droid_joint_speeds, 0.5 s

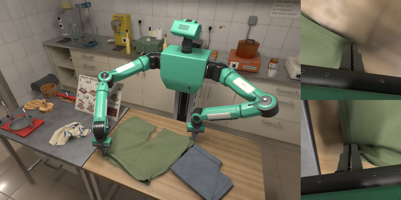R joints 81 35 -103 64 -90 68 -166, 733 -304 22, 5 1 -100, -29 96 -1, 3. L joints 92 45 -125 132 -113 64 -69, 375 193 29, -1 0 -100, -33 94 0, 2. Torso joints 648. Camera 1311 291 985, -74 -34 -58, -41 91 0

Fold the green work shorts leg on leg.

[0.00, 0.00, 0.00, 0.00, 0.00, 0.00, 0.00, 0.96, -0.01, 0.04, -0.01, 0.01, -0.03, 0.00, 0.05, 0.99, 0.000]
